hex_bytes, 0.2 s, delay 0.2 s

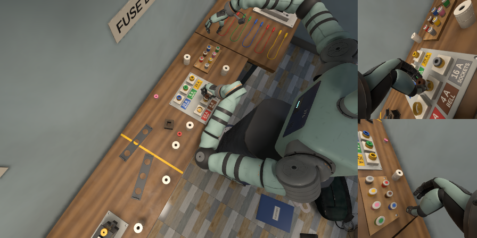R 192 709 698, 0 100 0, -100 0 4, 31, tips 13 17 105, 18 61 105, 3 61 106. L 160 794 372, -11 99 -10, 66 0 -75, 15, tips 12 -25 104, 18 -53 105, 3 -53 105. Base. Camera 860, 2 95 30, 100 -2 0

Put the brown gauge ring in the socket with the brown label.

8008008008008008009CE8008008008008008008008008007FB80F81E80D7DA7FFFD2800800800800800800800800800800800800
